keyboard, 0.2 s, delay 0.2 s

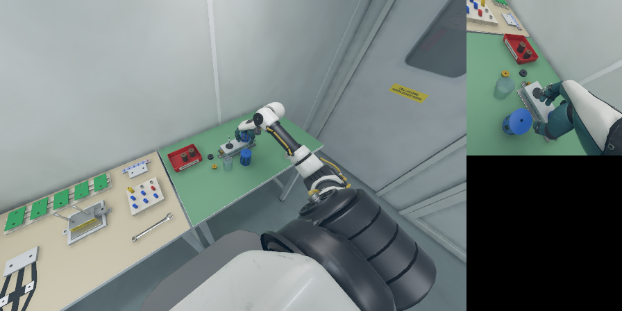R 57 558 560, 0 100 1, -87 0 49, 42, tips 15 18 124, 24 75 125, 6 75 125, -10 40 66, -21 39 59. Base. Head -34 50. Camera 701, 0 77 64, 100 0 0

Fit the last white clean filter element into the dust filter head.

> d51 f5 w2 e1 x1
